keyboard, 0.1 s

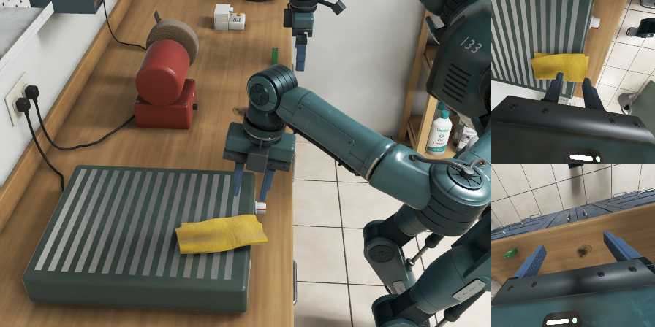R 137 646 1255, 0 100 0, -6 0 -100, 110. L 10 640 732, -15 99 0, 98 15 -12, 37. Camera 818, 0 62 78, 100 0 0

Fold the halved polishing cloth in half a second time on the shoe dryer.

L> a6 f2 s1 e4 l1
